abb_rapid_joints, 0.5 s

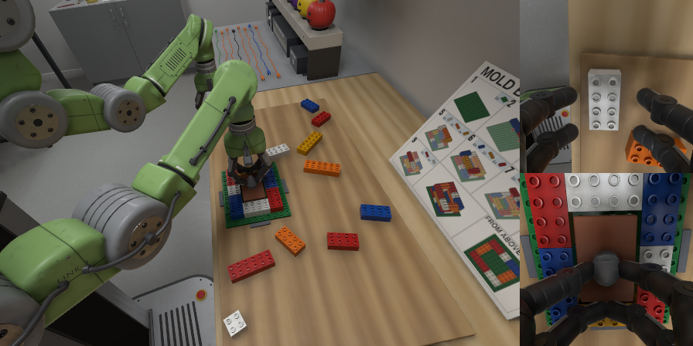R joints -41 -3 62 49 129 136 0, 424 105 865, 0 1 -100, -98 18 0, 15, tips 19 -15 145, 18 16 146, -18 4 142, -18 -5 142. L joints 36 -14 66 56 126 140 -99, 415 443 859, 0 0 -100, 99 -15 0, 49, tips 19 33 147, 18 -33 147, -18 -33 147, -18 33 147. Torso joints 699. Base. Camera 329 -362 1356, 17 67 -72, 94 -34 -9
T_ROB_R: MoveAbsJ [-41.1,-3.2,61.5,49.1,129.1,136.4,0.0], vmax, fine, tool0;
T_ROB_R: g_MoveTo 15.3;
T_ROB_R: Set_thumb [18.7,-15.2,145.4];
T_ROB_R: Set_index [18.4,16.1,145.7];
T_ROB_R: Set_middle [-18.4,4.4,141.7];
T_ROB_R: Set_ring [-18.4,-4.9,141.7];
T_ROB_L: MoveAbsJ [36.2,-14.2,66.5,56.4,126.0,139.9,-98.9], vmax, fine, tool0;
T_ROB_L: g_MoveTo 49.2;
T_ROB_L: Set_thumb [18.7,32.7,146.6];
T_ROB_L: Set_index [18.4,-32.6,146.5];
T_ROB_L: Set_middle [-18.4,-33.0,146.7];
T_ROB_L: Set_ring [-18.4,32.6,146.6];
Set_torso [699.1];
Set_base [0.0,0.0,0.0];

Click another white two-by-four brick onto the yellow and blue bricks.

T_ROB_R: MoveAbsJ [-41.0,-3.0,59.9,49.7,130.2,134.8,1.2], vmax, fine, tool0;
T_ROB_R: g_MoveTo 0.7;
T_ROB_R: Set_thumb [18.6,15.8,127.2];
T_ROB_R: Set_index [18.4,-28.7,114.8];
T_ROB_R: Set_middle [-18.4,-27.3,117.9];
T_ROB_R: Set_ring [-18.4,26.9,117.8];
T_ROB_L: g_MoveTo 49.7;
T_ROB_L: Set_thumb [18.7,32.8,146.4];
T_ROB_L: Set_index [18.4,-32.9,146.6];
T_ROB_L: Set_middle [-18.4,-33.3,146.7];
T_ROB_L: Set_ring [-18.4,33.0,146.7];
Set_base [-0.1,0.0,0.0];
